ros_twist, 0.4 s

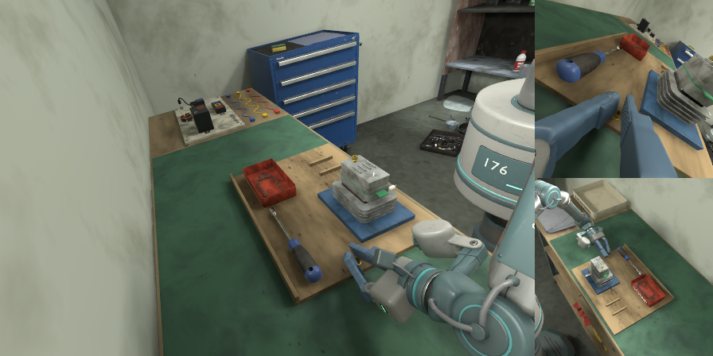R 615 -17 872, 1 -91 -42, -97 -12 23, 9. Base. Camera 862 238 1317, -29 -77 -57, -87 46 -16

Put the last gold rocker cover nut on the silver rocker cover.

twist: {linear: {x: 0.001, y: 0.000, z: 0.027}, angular: {x: 0.00, y: 0.00, z: 0.00}}
gripper: {position: 0.006}
cmd_vel: {linear: {x: 0.000, y: 0.000}, angular: {z: 0.000}}
